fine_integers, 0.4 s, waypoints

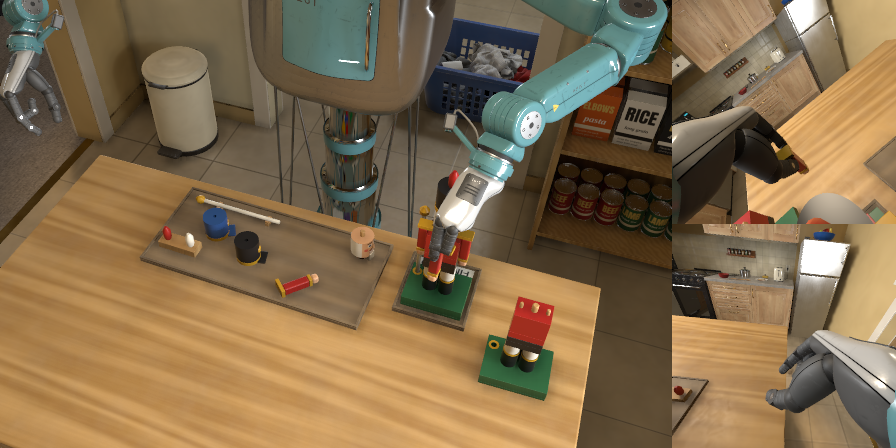R 451 -448 1092, 14 56 -82, 97 -25 0, 17, tips 15 24 124, 15 70 126, 7 43 74. L 511 350 1140, 11 -17 -98, -99 7 -12, 5, tips 15 -33 124, 16 -61 125, 7 -45 63. Base. Camera 1231 488 1972, -62 -27 -73, -39 92 -1
45052,-44835,109180,-21204,-16492,-6718,1731,1525,2413,12420,1490,6977,12572,663,4310,7381,51055,35013,114046,20972,-22720,3046,483,1520,-3298,12397,1568,-6065,12520,669,-4496,6293,0,0,0

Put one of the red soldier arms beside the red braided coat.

45081,-44958,109118,-21198,-16516,-6693,1610,1557,2478,12424,1475,6796,12563,658,4328,7350,51312,44367,109835,21626,-21409,1866,0,1630,-4495,12051,1754,-4949,12162,666,-4505,6296,-18,62,0
